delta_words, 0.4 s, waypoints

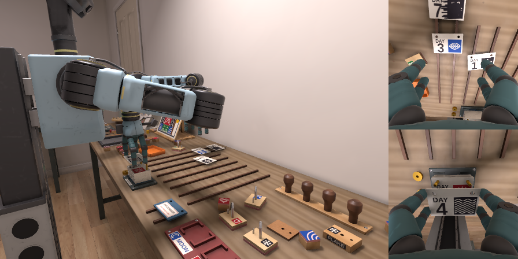R -217 263 765, 0 100 0, 51 0 -86, 85, tips 19 -51 131, 19 51 131, -19 51 131, -19 -51 131. L 1 233 1035, 0 100 1, 56 1 -83, 94, tips 19 55 131, 19 -55 131, -19 -55 131, -19 55 131. Base. Camera 357, -1 22 98, 100 4 0

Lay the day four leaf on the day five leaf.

R left 3 down 1 tipleft 1 close 15t500506501i500488501m500490501r500510501 L right 1 near 1 open 1t500500500i500501500m500501500r500500500 B500500500
